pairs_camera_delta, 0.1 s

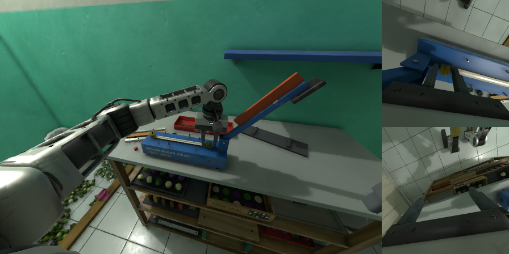R 338 129 176, 0 83 56, -93 -21 31, 110. L 72 62 508, 0 83 56, -98 -11 15, 34. Base. Camera 426, 0 -83 -56

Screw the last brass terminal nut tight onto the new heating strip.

R: position x=+0 y=+0 z=+0 | L: position x=+0 y=+1 z=+0 rotation rx=+0.0 ry=-13.9 rz=-10.0 | base forward=+0 left=+0 turn_left=+0.0
